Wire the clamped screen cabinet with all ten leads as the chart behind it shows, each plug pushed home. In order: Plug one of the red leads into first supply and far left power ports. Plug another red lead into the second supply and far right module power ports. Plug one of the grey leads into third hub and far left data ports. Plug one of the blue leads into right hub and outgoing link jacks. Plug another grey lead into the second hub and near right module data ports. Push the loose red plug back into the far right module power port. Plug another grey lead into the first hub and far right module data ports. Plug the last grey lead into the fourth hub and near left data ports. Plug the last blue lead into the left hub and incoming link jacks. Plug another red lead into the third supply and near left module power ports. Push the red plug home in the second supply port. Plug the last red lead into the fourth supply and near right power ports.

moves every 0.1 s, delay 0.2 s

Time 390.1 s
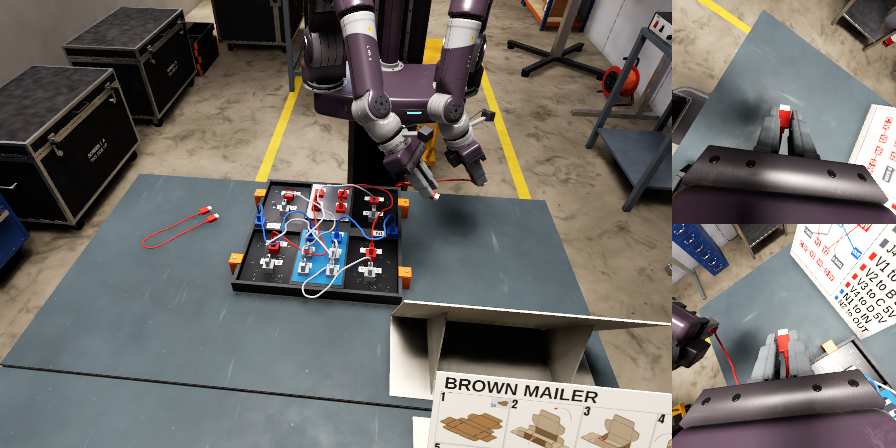C544 R550648433557579478449513415017e503552496 L591666462548588498525484405017e575555499

R443490536510520511500 L473495513496492514500
R443493537510523509500 L473495512495492514500
R444496539511525508500 L472494510494492513500
R445500541512528507500 L472492508494492513500
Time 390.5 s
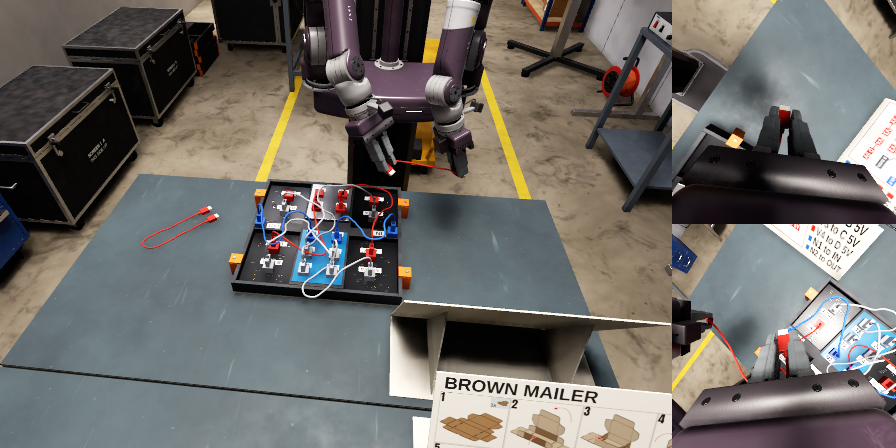C544 R526643447539590478426516435017e496541511 L579664468530595496539484409017e576549506

R449505543512530506500 L472491506493492513500
R456513545515531504500 L474491504493494513500
R464521547518531502500 L476492502493496512500
R476522541518531500500 L481493501494497511500
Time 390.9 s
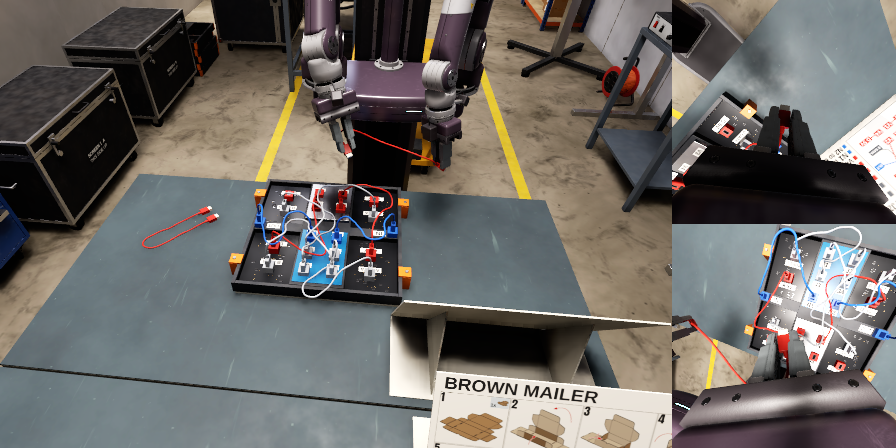C544 R503643465522595481405517473017e492535522 L567660471513598488552483416017e577546514

R485520533517532498500 L486494501495498509500
R491516526517532496500 L491495501495499508500
R494512522516532494500 L494496501495499507500
R498508517515532493500 L492495499495501508500
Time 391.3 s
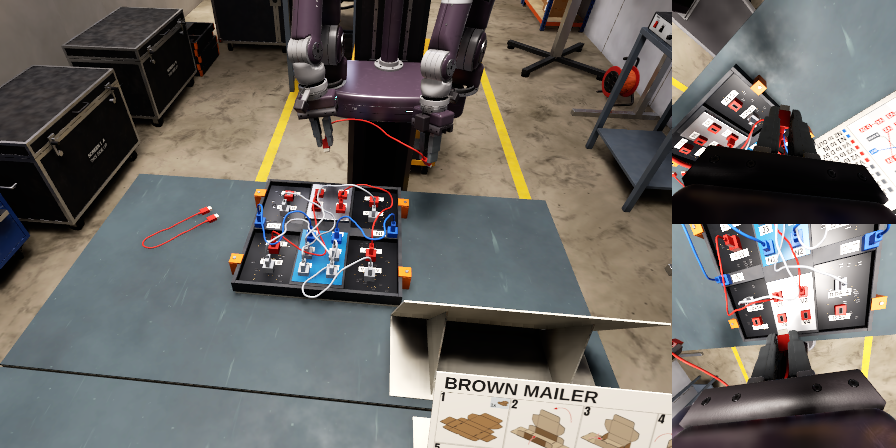C544 R494651480519598496405520523017e489536518 L560657471500598480557483420017e579543518

R501505513514532492500 L487493497493504509500
R504501507513531490500 L479491496491508510500
R506500502511531488500 L473491495490511511500
R506503494510531486500 L473501496493514510500e488495478
